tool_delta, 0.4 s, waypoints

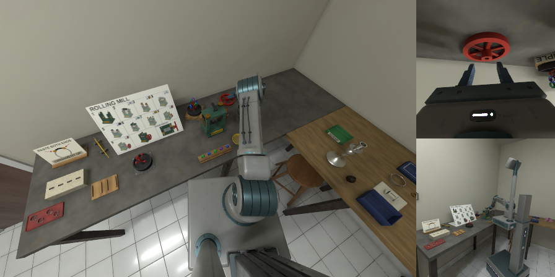R 171 700 821, -56 71 43, -61 0 -79, 50. Base. Camera 1565, 0 85 53, 100 0 0

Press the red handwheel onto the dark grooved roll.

R504502513 B500500500
